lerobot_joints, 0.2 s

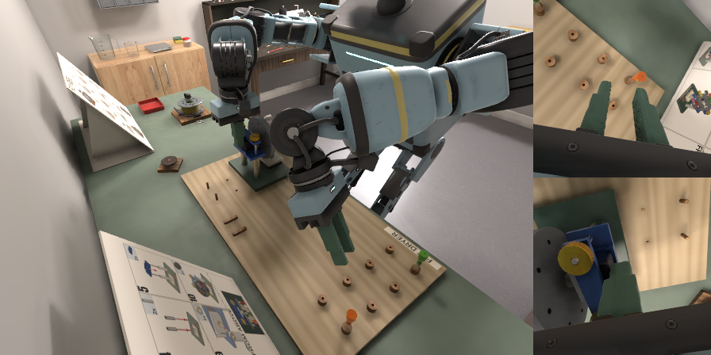R joints 130 10 -98 69 -78 89 -33, 587 -37 135, 1 0 -100, 100 1 1, 0. L joints 140 27 -125 69 89 -98 -28, 618 365 145, -6 59 -81, 89 39 22, 25. Torso joints 382. Base. Camera 856 522 522, -41 -65 -64, -83 55 -3
{"right_j1.pos": 129.9, "right_j2.pos": 10.1, "right_j3.pos": -97.6, "right_j4.pos": 68.5, "right_j5.pos": -78.0, "right_j6.pos": 88.6, "right_j7.pos": -33.1, "right_grip.pos": 0, "left_j1.pos": 139.9, "left_j2.pos": 27.0, "left_j3.pos": -124.7, "left_j4.pos": 68.8, "left_j5.pos": 89.1, "left_j6.pos": -98.3, "left_j7.pos": -28.4, "left_grip.pos": 23, "t1.pos": 382.2, "forward.pos": 0.0, "left.pos": 0.0, "turn_left.pos": 0.0}

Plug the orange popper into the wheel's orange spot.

{"right_j1.pos": 129.9, "right_j2.pos": 10.2, "right_j3.pos": -97.6, "right_j4.pos": 68.6, "right_j5.pos": -77.9, "right_j6.pos": 88.6, "right_j7.pos": -33.0, "right_grip.pos": 0, "left_j1.pos": 135.1, "left_j2.pos": 23.6, "left_j3.pos": -126.6, "left_j4.pos": 54.6, "left_j5.pos": 86.4, "left_j6.pos": -99.3, "left_j7.pos": -45.2, "left_grip.pos": 23, "t1.pos": 382.1, "forward.pos": 0.1, "left.pos": -0.1, "turn_left.pos": 0.0}
